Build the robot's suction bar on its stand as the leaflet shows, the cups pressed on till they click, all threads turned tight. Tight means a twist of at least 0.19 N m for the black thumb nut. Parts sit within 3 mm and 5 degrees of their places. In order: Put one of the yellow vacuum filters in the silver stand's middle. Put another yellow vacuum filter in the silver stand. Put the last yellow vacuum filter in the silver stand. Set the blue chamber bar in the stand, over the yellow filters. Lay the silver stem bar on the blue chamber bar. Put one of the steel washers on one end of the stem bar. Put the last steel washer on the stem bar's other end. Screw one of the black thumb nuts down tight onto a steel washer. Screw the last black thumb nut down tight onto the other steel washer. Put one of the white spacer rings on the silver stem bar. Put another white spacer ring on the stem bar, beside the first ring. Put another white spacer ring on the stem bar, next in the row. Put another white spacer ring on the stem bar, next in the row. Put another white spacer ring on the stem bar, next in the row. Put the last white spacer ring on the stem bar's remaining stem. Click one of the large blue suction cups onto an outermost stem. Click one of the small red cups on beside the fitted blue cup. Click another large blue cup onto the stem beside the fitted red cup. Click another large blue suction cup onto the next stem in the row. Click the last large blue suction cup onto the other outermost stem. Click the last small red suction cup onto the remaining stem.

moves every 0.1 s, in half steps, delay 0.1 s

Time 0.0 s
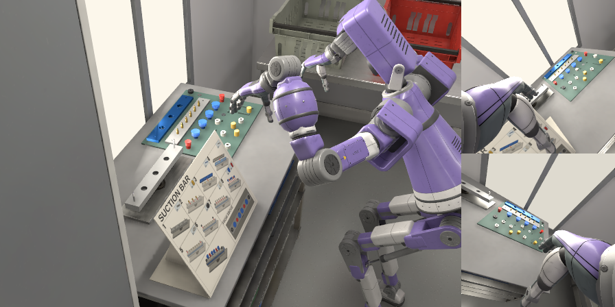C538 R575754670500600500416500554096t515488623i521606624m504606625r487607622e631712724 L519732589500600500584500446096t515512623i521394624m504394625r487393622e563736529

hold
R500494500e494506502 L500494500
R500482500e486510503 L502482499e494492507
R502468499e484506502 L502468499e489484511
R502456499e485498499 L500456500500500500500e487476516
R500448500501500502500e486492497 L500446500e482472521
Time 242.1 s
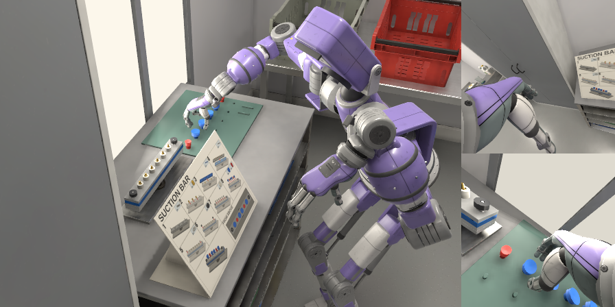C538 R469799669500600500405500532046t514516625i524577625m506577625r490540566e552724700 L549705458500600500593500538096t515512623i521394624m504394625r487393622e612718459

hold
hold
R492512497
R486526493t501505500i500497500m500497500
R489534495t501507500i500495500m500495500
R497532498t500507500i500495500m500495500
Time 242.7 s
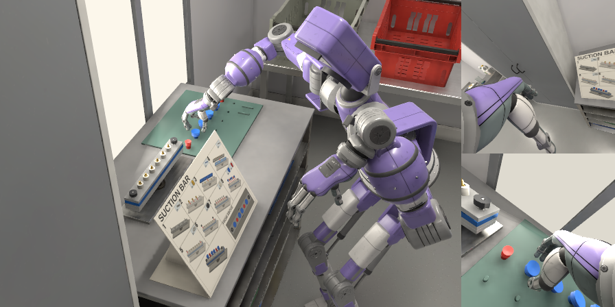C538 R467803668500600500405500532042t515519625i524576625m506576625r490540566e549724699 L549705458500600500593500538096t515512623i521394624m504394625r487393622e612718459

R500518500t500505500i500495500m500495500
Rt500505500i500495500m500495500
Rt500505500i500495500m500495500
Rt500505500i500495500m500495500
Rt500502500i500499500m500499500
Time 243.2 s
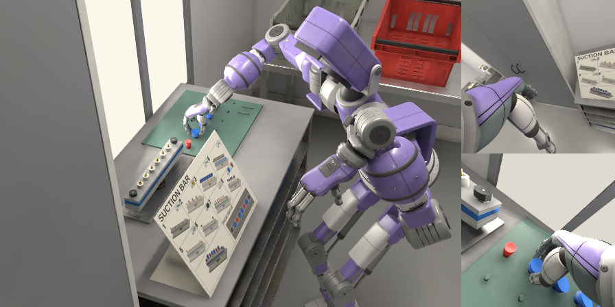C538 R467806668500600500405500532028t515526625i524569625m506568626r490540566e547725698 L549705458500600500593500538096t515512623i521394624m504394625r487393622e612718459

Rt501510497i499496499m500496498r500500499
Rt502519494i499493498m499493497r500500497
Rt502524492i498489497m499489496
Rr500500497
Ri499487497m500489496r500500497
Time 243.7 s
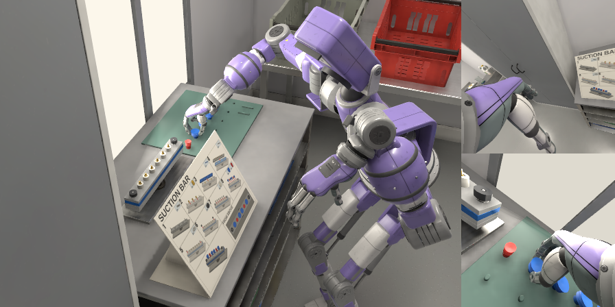C538 R467806668500600500405500532024t516529624i523568625m506567625r490540563e547725698 L549705458500600500593500538096t515512623i521394624m504394625r487393622e612718459

R500498500
R500480500r500500497
R500458500
R498432496r500501497
R495414487
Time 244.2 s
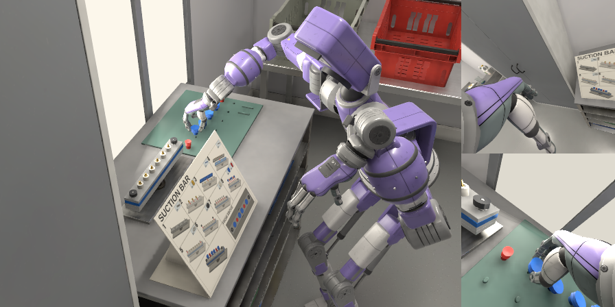C538 R467800668500600500405500532024t515528624i524568626m506567625r490540559e549724699 L549705458500600500593500538096t515512623i521394624m504394625r487393622e612718459

R488408465
R478420444i498488496r500501499
R467444421
R461466405e418490461
R460484400500502500500r500501499e411484449
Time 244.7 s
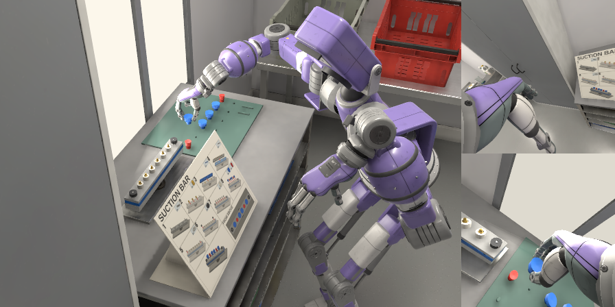C538 R462780654500600500405500532024t515528624i524568625m506567625r490542557e544723697 L549705458500600500593500538096t515512623i521394624m504394625r487393622e612718459

R458488396e410484440
R458494398e416490432
R459490397e420490426
R459490397e425488419
R461492398e435492419
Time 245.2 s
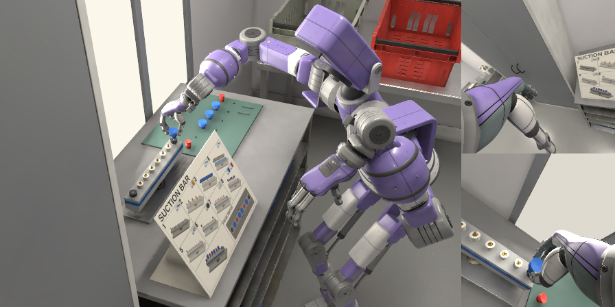C538 R450777626500600500406500533024t515528624i524568625m506567625r490543556e521719680 L549705458500600500593500538096t515512623i521394624m504394625r487393622e613718459

R460492400e441490413
R458492398e447490408
R459492397
R461492398500502500500
R461492398
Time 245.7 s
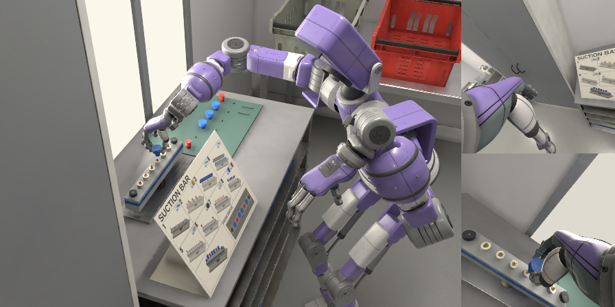C538 R439775599500600500406500533024t515528624i524568625m506567625r490543556e505717656 L549705458500600500593500538096t515512623i521394624m504394625r487393622e613718459

R460492400
R461498405
R466506419
R479514446
R490520479
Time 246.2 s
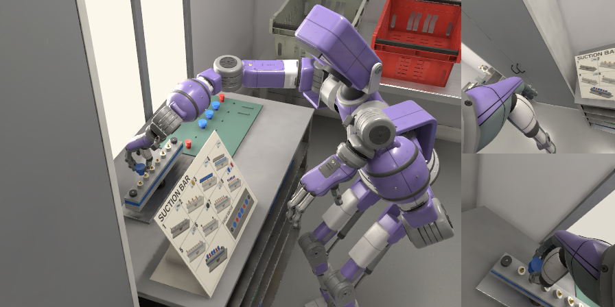C538 R430775574501600500406501534024t515528624i524568625m506567625r490543556e499719628 L549705458500600500593500538096t515512623i521394624m504394625r487393622e613718459

R496518495
R497512498
R498506499
hold
hold
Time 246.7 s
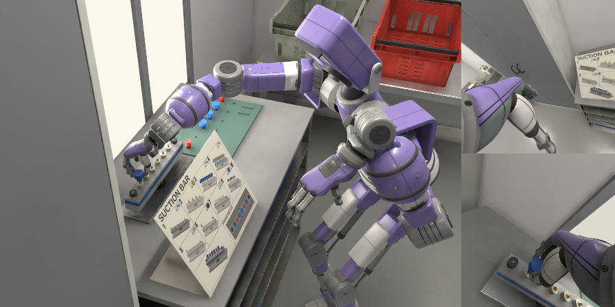C538 R429779573500600500406500534024t515528624i524568625m506567625r490543556e499722623 L549705458500600500593500538096t515512623i521394624m504394625r487393622e613718459

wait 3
R499502502
R499504502
R499506502
R500508500e499494497
R500510500e498500496
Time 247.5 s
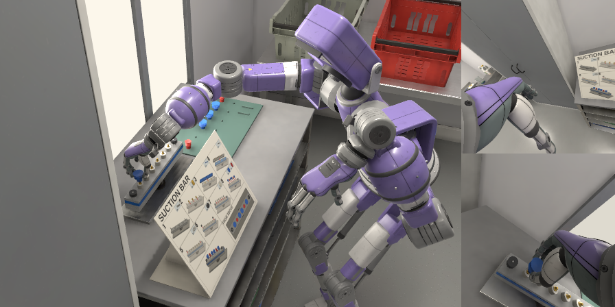C538 R429779573500600500406500534024t515528624i524568625m506567625r490543556e499722623 L549705458500600500593500538096t515512623i521394624m504394625r487393622e613718459

R500510500e500504500
R500506500
R500502500
hold
hold
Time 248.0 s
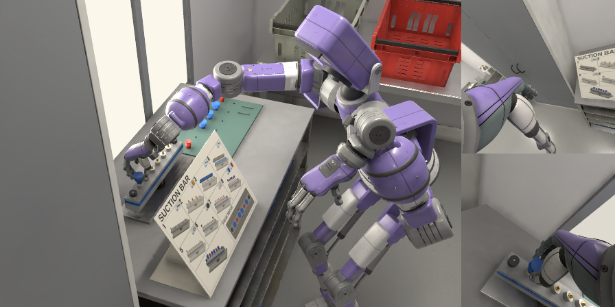C538 R429781573500600500406500534024t515528624i524568625m506567625r490543556e499722623 L549705458500600500593500538096t515512623i521394624m504394625r487393622e613718459

Rt502526490i498485495m500487495
R500504500t504538483i497479493m499482492
R500510500t504539482m499481492
R500512500i496478492
R500514500t504539481
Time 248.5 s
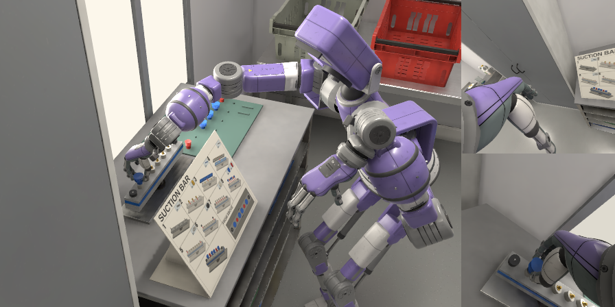C538 R429782573500600500406500534023t515529624i524567625m506566625r490543556e499723623 L549705458500600500593500538096t515512623i521394624m504394625r487393622e613718459

R500518500
R499522502
R499526502
R499502502
R499500502t505540481i499480493
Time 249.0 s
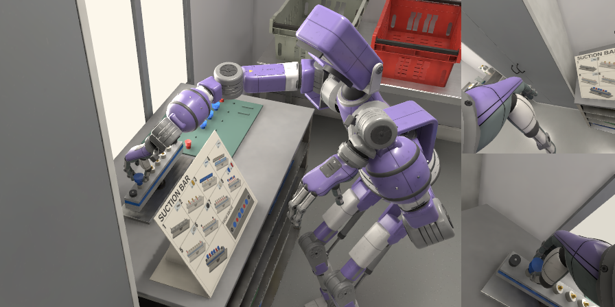C538 R429783573499600500406499534023t515529624i522567625m506566624r490543556e499723623 L550705458500600500593500538096t515512623i521394624m504394625r487393622e613718459

R499502502500500500500
hold
hold
hold
R499498502
R499494502
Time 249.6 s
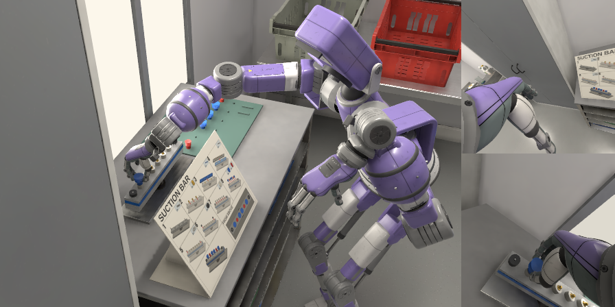C538 R429782573499600500406499534023t515528624i525566625m506565625r490543556e499723623 L549705458500600500593500538096t515512623i521394624m504394625r487393622e613718459

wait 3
R500496500t502522493i498490497m500491496
R500498500t500501500i500499500m500499500
Rt500499500i500501500m500501500
Rt500499500i500502500m500501500
R500500500t500499500i500502500m500502500
Rt500499500i500502500m500503500
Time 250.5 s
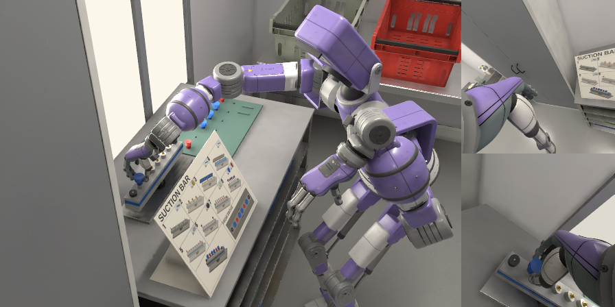C538 R429782573499600500406499534028t515525625i525569625m506567625r490543556e499723623 L549705458500600500593500538096t515512623i521394624m504394625r487393622e613718459

Rt500491499i500508500m500508500r500499504
Rt500489499i499509500m500509500r500498506
Rt500493500i499506500r500497507
R500498500t500498500r500499505
R502480501r500500504
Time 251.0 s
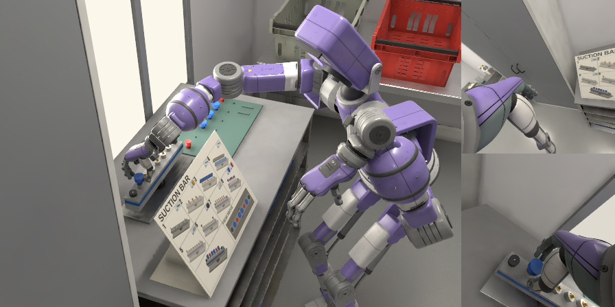C538 R429782573499600500406499534047t515515624i524578625m506577625r490540562e499723623 L549705458500600500593500538096t515512623i521394624m504394625r487393622e613718459

R504462508t500501500
R516458537r500500502
R528468568501498498500t500503500i500498500m500497500
R536488588t500505500i500496500m500495500e514484607
R543506600498498499500i500496500e521494614
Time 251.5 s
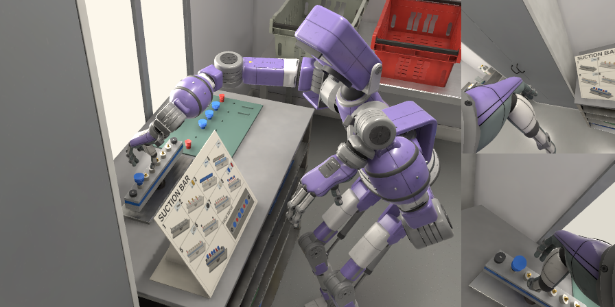C538 R433774583499600501406499533044t515517624i524577625m506576625r490540566e500719634 L549705458500600500593500538096t515512623i521394624m504394625r487393622e613718459

R544518603t500504500i500498500m500498500e531498614
R545520604t501513497i499494499m500494498r500500498
R544518603501498498500t500501500i500499500m500499500r499500500
R545520604t500508499i500495500m500496499r500500498
R543520603499498497500t499494502i500502501m500503501r500500501
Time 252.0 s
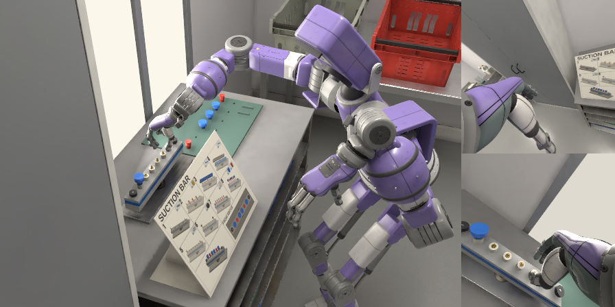C538 R444778610499600500405499532029t516526623i523571625m506570624r490540565e508719663 L549705458500600500593500538096t515512623i521394624m504394625r487393622e613718459

R545518604499498497500
R545518601501498498500
R543518600500498500500
R542524602
R541532596501498498500
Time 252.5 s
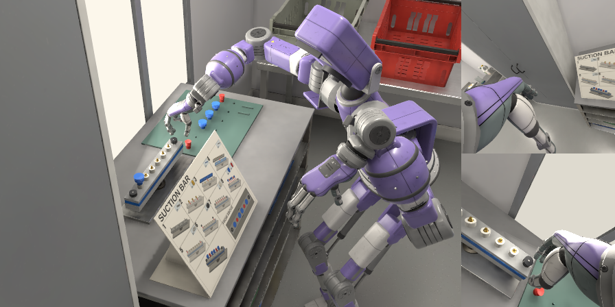C538 R456783638499600500405500530036t515522625i523572626m506572625r490540566e527722686 L549705458500600500593500538096t515512623i521394624m504394625r487393622e613718459

R533550576
R522564549
R511560527
R503540509
R500524500
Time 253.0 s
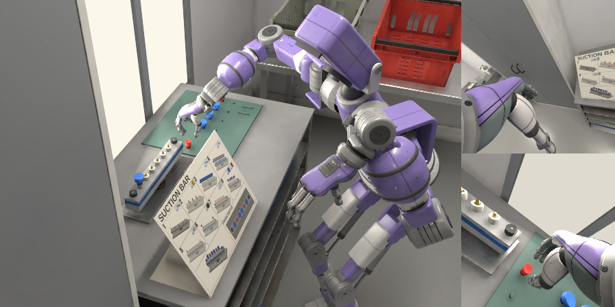C538 R463796652500600500404500529036t515522625i523572626m506572625r490540566e539724695 L549705458500600500593500538096t515512623i521394624m504394625r487393622e613718459

R500514500
hold
hold
hold
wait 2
R495514497
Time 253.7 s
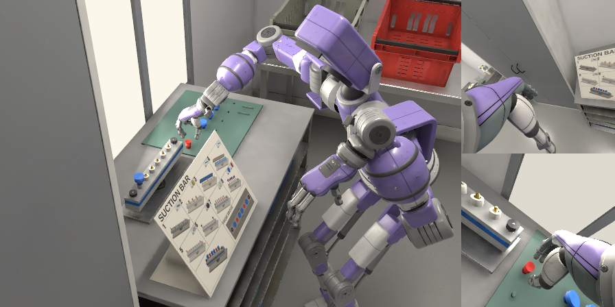C538 R463799652500600500404500529036t515522625i523572626m506572625r490540566e538724694 L549705458500600500593500538096t515512623i521394624m504394625r487393622e613718459

R490528493499498502500t500505500i500497500m500498500
R492534494t500507500i500494500m500495500
R497530498t500507500
R500518500t500506500i500494500m500495500
R500506500t500505500i500494500m500495500
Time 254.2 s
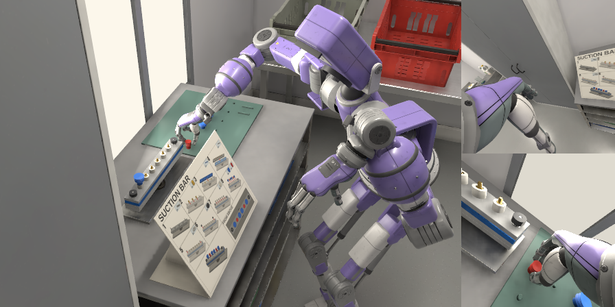C538 R461806651500600500404500528024t515528625i523567626m506568625r490540566e535726692 L549705458500600500593500538096t515512623i521394624m504394625r487393622e613718459

Rt500506499i500494499m500495500
Rt500501499i500499499m500495500
Rm500495500
Rt501507498i500496499m500499499
Rt502516496i499492499m500496498r500500498
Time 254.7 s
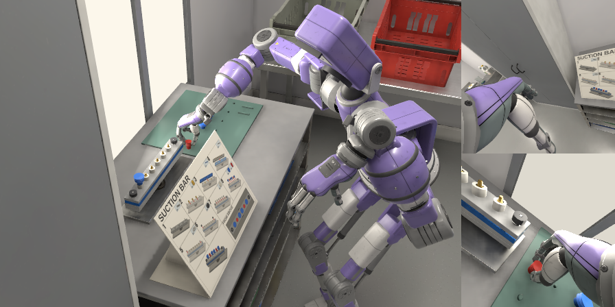C538 R461806651500600500404500528018t515530624i524564625m506562626r490540566e535726692 L549705458500600500593500538096t515512623i521394624m504394625r487393622e613718459

Rt502519495i499491498m500495497r500500497
Rt501517495i498491497m500493497
Rt501515495i498490497r500500497
R500498500t501516495r500500497
R500482500i498489497
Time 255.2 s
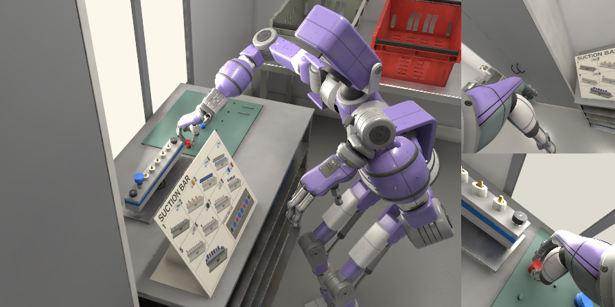C538 R461806651500600500404500528015t515533624i524563626m506563625r490540562e535726692 L549705458500600500593500538096t515512623i521394624m504394625r487393622e613718459

R500462500m499492497r500501497
R500436500t502517494
R498418499498502499500t502518494r500501497
R495408489
R490408476501502498500t502520493i498488496m500491496r500501498
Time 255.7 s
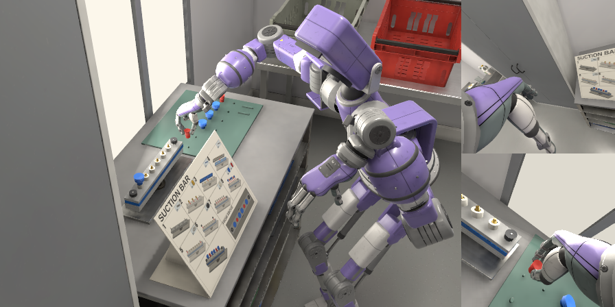C538 R461791651500600499404500529014t515533624i524563626m505562625r490541558e539724694 L549705458500600500593500538096t515512623i521394624m504394625r487393622e613718459

R480418455t502522492i498487496
R472434432500502500500i498487495r500501499e444482464 Le501500498
R464458415r500501499e429480449
R460476407500502500500e424480438
R461488405
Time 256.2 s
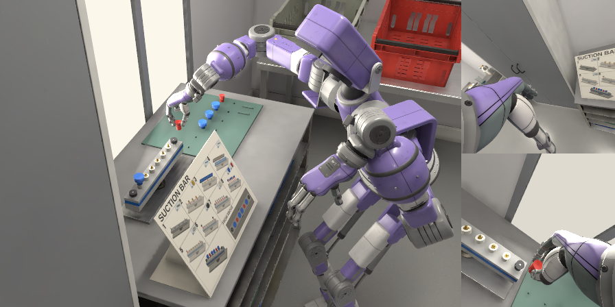C538 R455774635500600499405500531014t514533624i524563625m505562625r490543556e529720688 L549705458500600500593500538096t515512623i521394624m504394625r487393622e613718459

R462488403500502500500
R460490402
R461492405502502501500
R461492405
R460492402499502502500e456488409
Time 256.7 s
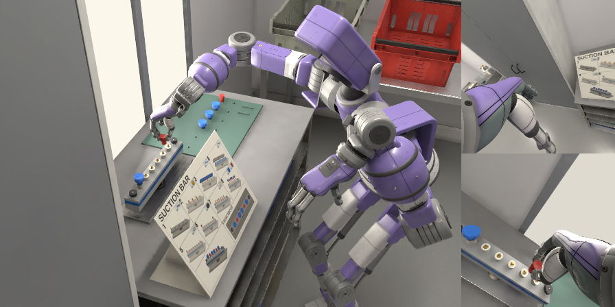C538 R444771609500600500405500532014t514533624i524563625m505562625r490543556e511717667 L549705458500600500593500538096t515512623i521394624m504394625r487393622e612718459

R461492405499502502500
R461496408
R466516419
R474534439
R487538467499502502500
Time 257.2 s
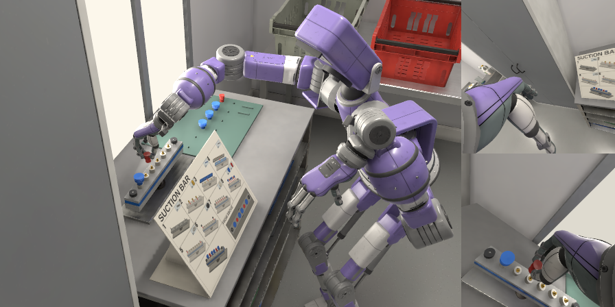C538 R434772585500600500406500533014t514533624i524563625m505562625r490543556e501717642 L549705458500600500593500538096t515512623i521394624m504394625r487393622e612718459

R495530489
R498520499
R500512500
hold
hold
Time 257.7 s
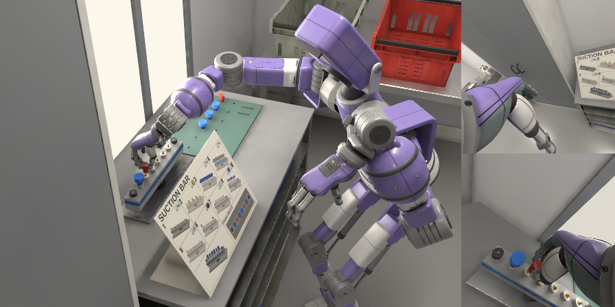C538 R433778582500600499406500534014t514533624i524563625m505562625r490543556e500720636 L549705458500600500593500538096t515512623i521394624m504394625r487393622e612718459

R499500502
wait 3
R500502500
R498504499
R498508499
R498510499
R500510500
